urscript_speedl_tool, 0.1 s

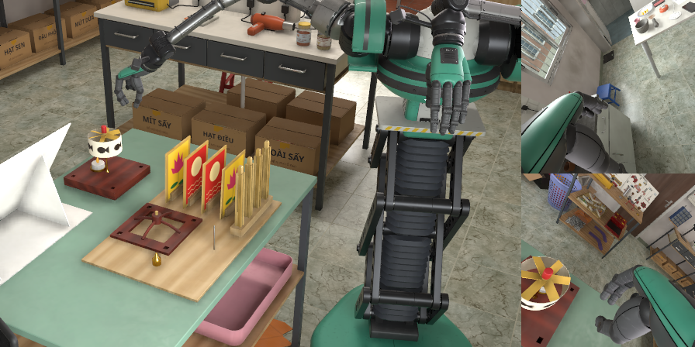R -354 844 1858, -3 100 3, -90 -4 43, 24, tips 15 27 124, 24 66 125, 6 67 126, -10 40 66, -21 39 59. L 364 573 1248, 0 100 0, 8 0 100, 96, tips 15 12 123, 21 -106 124, 4 -106 125, -13 -107 122, -28 -104 102. Base. Camera 1056, 2 50 87, 100 -3 0

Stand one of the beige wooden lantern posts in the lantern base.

speedl(in_tool([0.000, 0.000, 0.000, 0.00, 0.00, 0.00]), a=5) # right
rq_move(190) # right
set_thumb([0.000, 0.000, 0.000]) # right
set_index([0.000, 0.000, 0.000]) # right
set_middle([0.000, 0.000, 0.000]) # right
set_ring([0.000, 0.000, 0.000]) # right
set_little([0.000, 0.000, 0.000]) # right
speedl(in_tool([0.000, 0.000, 0.000, 0.00, 0.00, 0.00]), a=5) # left
rq_move(0) # left
set_thumb([0.000, 0.000, 0.000]) # left
set_index([0.000, 0.000, 0.000]) # left
set_middle([0.000, 0.000, 0.000]) # left
set_ring([0.000, 0.000, 0.000]) # left
set_little([0.000, 0.000, 0.000]) # left
set_base([-0.213, 0.124, 0.01])
